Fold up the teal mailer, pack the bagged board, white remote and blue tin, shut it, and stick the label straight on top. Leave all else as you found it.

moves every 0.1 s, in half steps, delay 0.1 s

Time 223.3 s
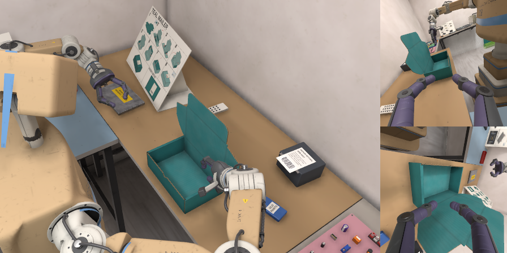C544 R519716426469566568460426554025t500479646i500520647e523662324 L444714509559526424420532449034t500526646i500475647e353682527

B525519430
B524518433
B521516441
L497496497 B516513454
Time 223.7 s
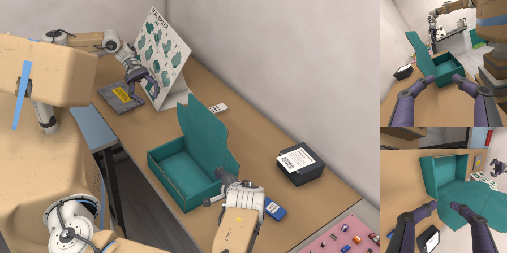C544 R528716416484566573471426561025t500479646i500520647e512662314 L471714512543526413411532466034t500526646i500475647e385682548

B511509468
hold
hold
hold
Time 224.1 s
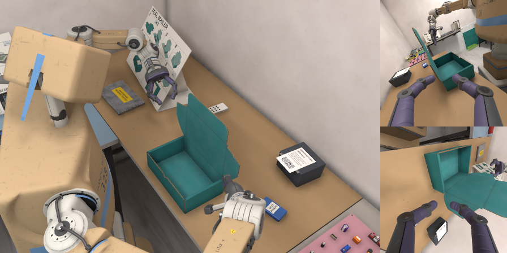C544 R532716410491566574477426563025t500479646i500520647e505662310 L483714512534526410409532475034t500526646i500475647e401682556

Lt500504501i500496501 B500500500
Lt500523503i500477503
Lt500550497i500448497
Lt500559486i500436485
